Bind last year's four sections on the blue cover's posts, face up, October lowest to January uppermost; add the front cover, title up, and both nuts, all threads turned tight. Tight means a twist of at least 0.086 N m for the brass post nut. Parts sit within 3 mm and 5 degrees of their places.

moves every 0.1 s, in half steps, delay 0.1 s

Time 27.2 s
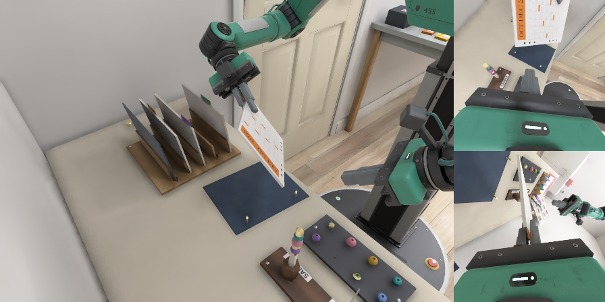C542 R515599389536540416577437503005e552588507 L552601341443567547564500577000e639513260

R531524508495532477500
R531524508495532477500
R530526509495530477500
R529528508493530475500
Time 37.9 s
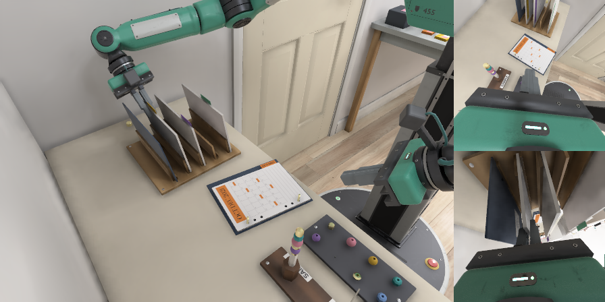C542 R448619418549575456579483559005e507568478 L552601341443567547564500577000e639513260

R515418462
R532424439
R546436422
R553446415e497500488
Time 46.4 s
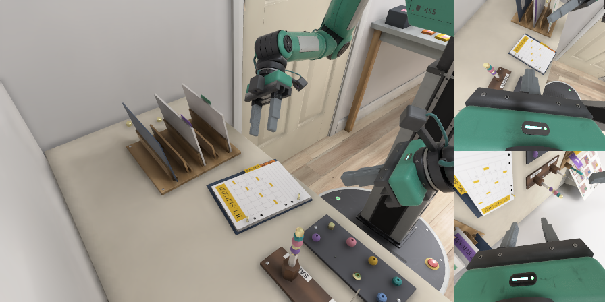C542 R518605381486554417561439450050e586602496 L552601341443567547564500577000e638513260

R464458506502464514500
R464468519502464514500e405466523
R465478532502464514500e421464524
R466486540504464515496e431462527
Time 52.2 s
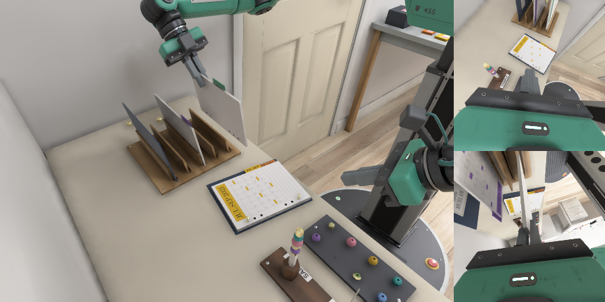C542 R488597416549576456579483559005e526569508 L552601341443567547564500577000e639513260

R556448415500502497500
R556452415
R558462423497510490500
R557476438494520484500
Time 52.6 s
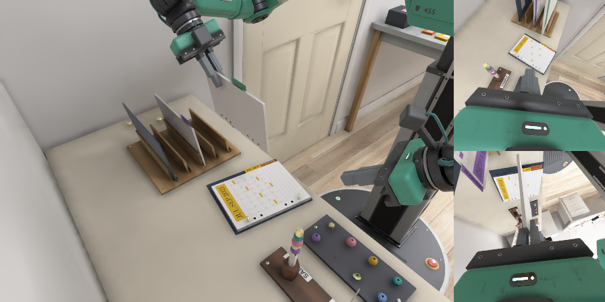C542 R499587399549575456579482558005e522572499 L552601341443567547564500577000e639513260

R550496462494526478500
R537510482494528478500
R531520495495530477500
R527522497493530475500e556536518
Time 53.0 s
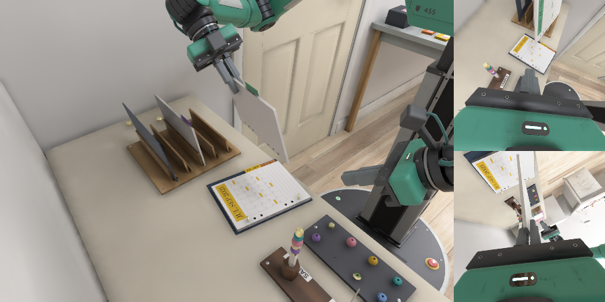C542 R508587392550566444586472543005e527578497 L552601341443567547564500577000e639513260

R527522497493530475500e560536516
R527524500493530475500
R527522500495528477500
R526524499495528477500
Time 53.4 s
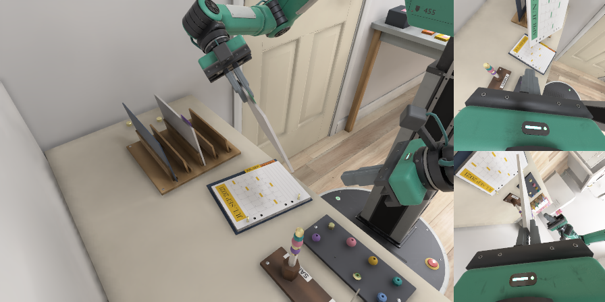C542 R513592391547554430587458526005e539585502 L552601341443567547564500577000e639513260

R526522499495530477500
R524522500492530477500
R524522500492530477500
R524524500495530477500
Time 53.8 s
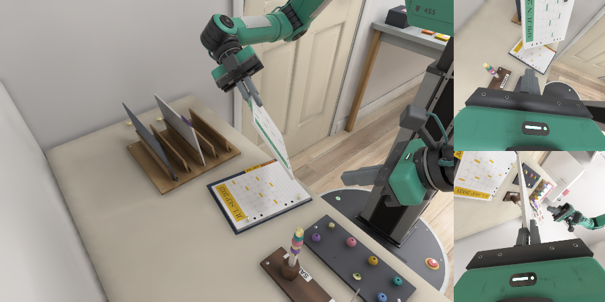C542 R517597391539543419582444510005e553590506 L552601341443567547564500577000e639513260

R524524500495530477500
R523524499494530478500
R524524500492528477500
R523522502493528475500
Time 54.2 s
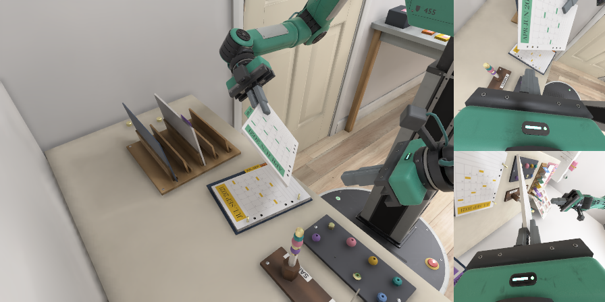C542 R522603391525533409570429494005e574595507 L552601341443567547564500577000e638513260

R520524502493530475500
R520526502495530477500
R519530501495530477500
R516532502495530477500e580510478
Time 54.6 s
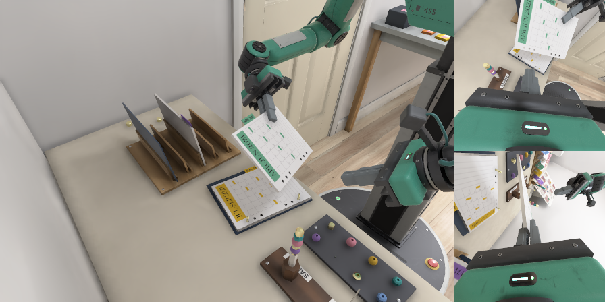C542 R526608391510526404554418483005e591596506 L552601341443567547564500577000e638513260

R510540503493530475500
R502546504494528478500
R495556504494530478500
R488564503495530477500
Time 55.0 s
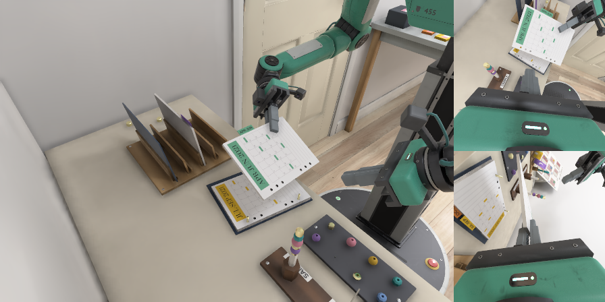C542 R527617392495522403538410478005e603598502 L552601341443567547564500577000e638513260

R482566504494528478500
R482562504492526480500
R485550504494522484500
R490534503498516489500
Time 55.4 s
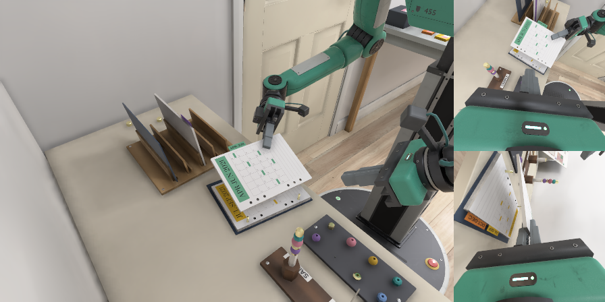C542 R523630392479519404518404477005e612600493 L552601341443567547564500577000e638513260

R495518504499508494500
hold
hold
hold
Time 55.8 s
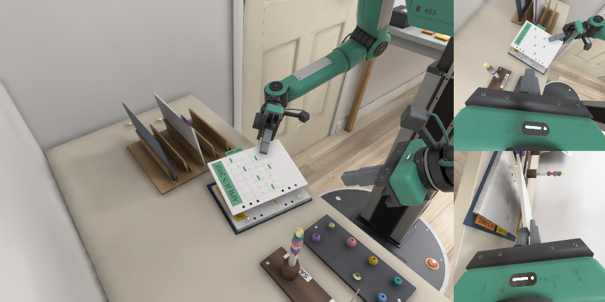C542 R522634392475520405513404476005e614601490 L552601341443567547564500577000e638513260

hold
hold
R499498502
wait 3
R509502491
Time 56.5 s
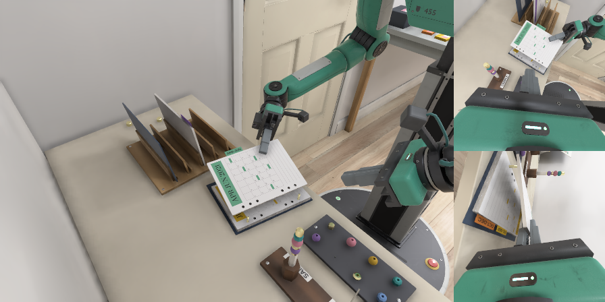C542 R522634392475520405513404476005e614601490 L552601341443567547564500577000e638513260

R513504482
R512504479
R509504487501500498500
R507506493
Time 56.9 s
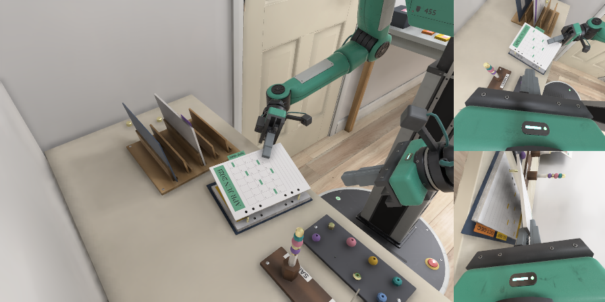C542 R523635389475520405513404476005e615601489 L552601341443567547564500577000e638513260

R503506500
R500508500
R500508500
R502510501
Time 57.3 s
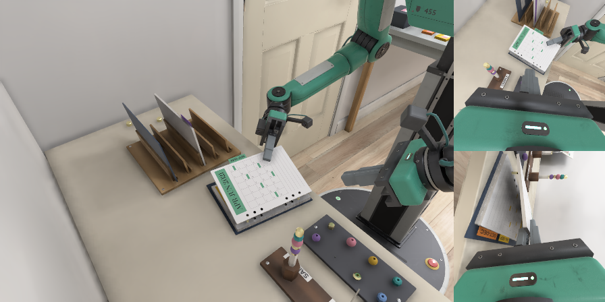C542 R524637388475520405513404476005e614601488 L552601341443567547564500577000e638513260

R500510503
R500506503
hold
hold
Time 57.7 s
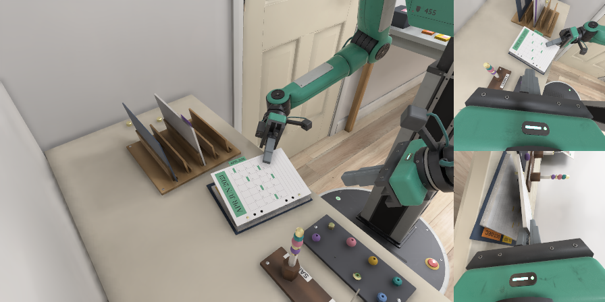C542 R524639388475520405512404476005e614602487 L552601341443567547564500577000e638513260

R502498501505500504521
R502498501513500507540
R503500500520500510534
R503500500523500512525
R504504498527500514500
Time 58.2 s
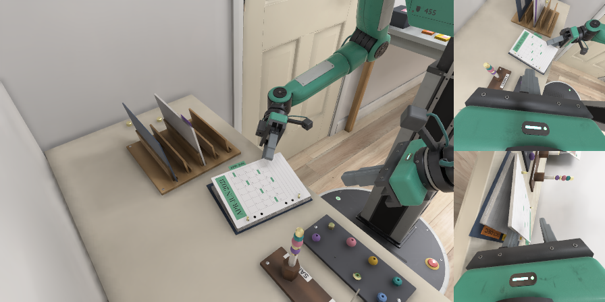C542 R524639388474527407516406469047e614601489 L552601341443567547564500577000e638513260

R504506501528500515500
R505504511523500512500
R502502521520500510500
R502498531517500507500
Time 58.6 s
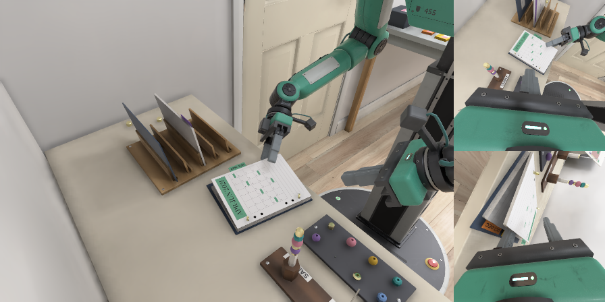C542 R525640389471541413525416452059e614600492 L552601341443567547564500577000e638513260

R506490536514500508500
R518464530516498509500e533484506
R524436518517498510497e540486492
R512418494516490512500e509502487
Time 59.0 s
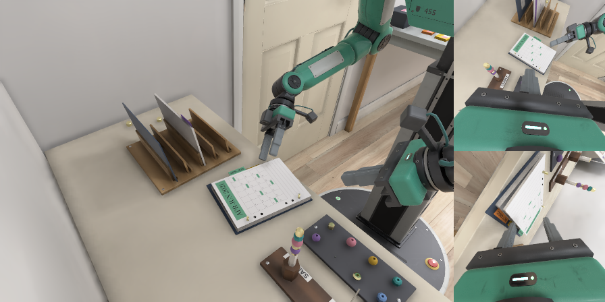C542 R526637395469549419530424442059e618597494 L552601341443567547564500577000e638513260

R491408471512480514496
R472408453508472513500
R463414446503470512500
R459420448503468512500
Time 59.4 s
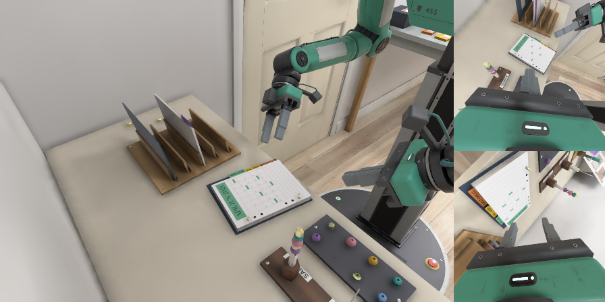C542 R524617389475554420546434441054e605602492 L553601341443567547564500577000e638513260

R458422455502464514495e356522488
R456432468502464514500
R454446482502464514500
R451460497502464514500
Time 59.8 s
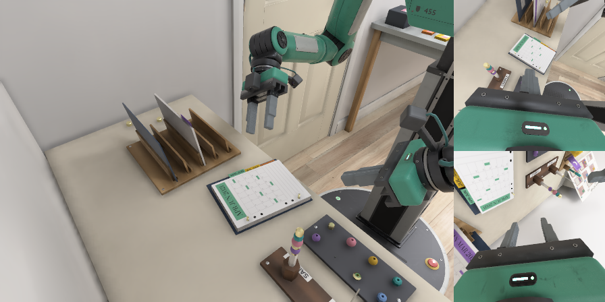C542 R516604381488554417563439451049e584605490 L552601341443567547564500577000e638513260

R450470508502464514496
R450480521502464514500
R450486528502464514500e416468514
R451490534502464514500e424468510
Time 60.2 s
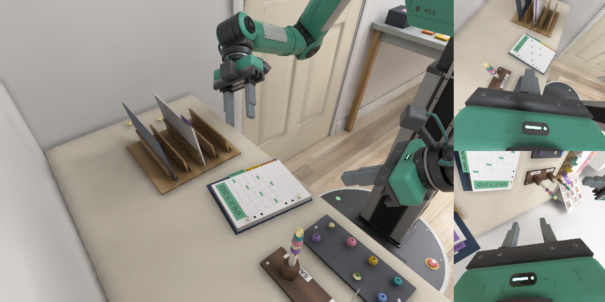C542 R504597383506556418581449471045e556598495 L552601341443567547564500577000e639513260

R449494537502464514496e429466506
R449496540504464515500e432464505
R449498540504464515500
R449498540505464513500
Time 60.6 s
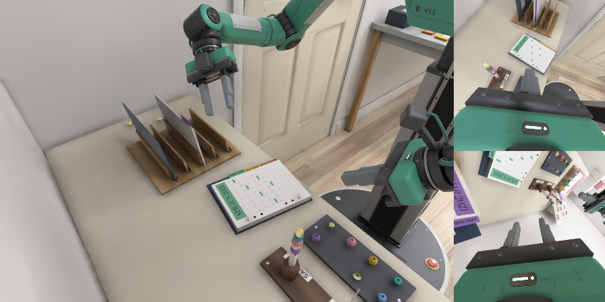C542 R495597389520559422590457491041e546592496 L552601341443567547564500577000e639513260

R449498540505464513496
R448498541504464515500
R448498541502466514500
R450498543504466515500
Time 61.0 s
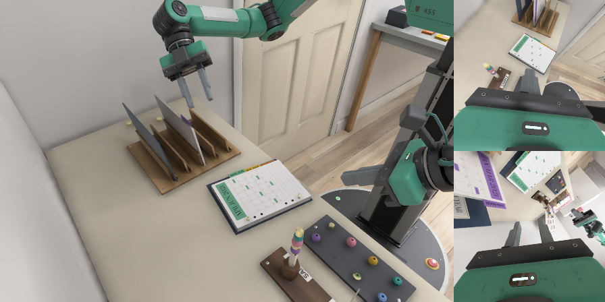C542 R482597398535564432593467517037e530583495 L552601341443567547564500577000e639513260

R450498543504464515495
R448498541504464515500
R447498543504464515500e445456480
R445504546504464515500e445448488
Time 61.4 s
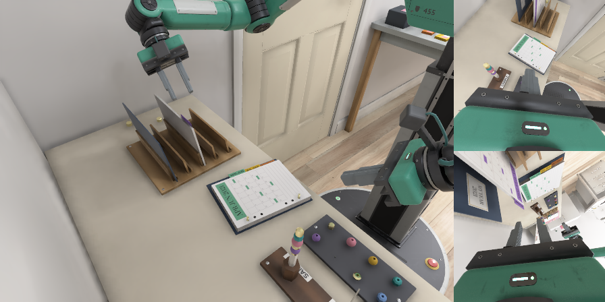C542 R471597407544570443588476540032e519575492 L552601341443567547564500577000e639513260

R444512554504466515500e447442494
R451526558502476511500e464456496
R459536557503486507497
R472538546502494504500
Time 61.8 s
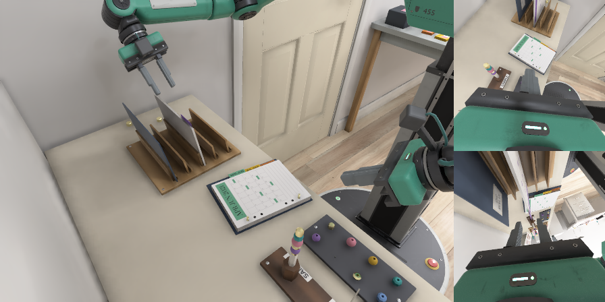C542 R460600417549574454580482557032e512566492 L552601341443567547564500577000e639513260

R485530531
R496516516
hold
hold
